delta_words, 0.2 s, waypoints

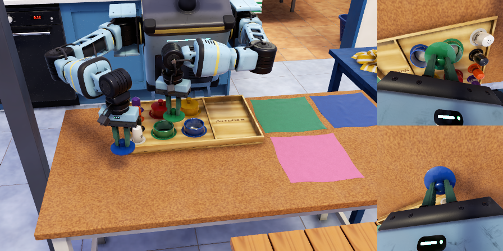R -206 709 940, 0 100 -1, -99 0 12, 21. L -51 706 1117, 0 100 -1, -96 0 27, 21. Base. Camera 838, 0 57 82, 100 0 0

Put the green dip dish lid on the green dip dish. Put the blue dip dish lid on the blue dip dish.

R right 0 close 6 L left 32 down 10 away 20 cw 2 close 6 B500500500
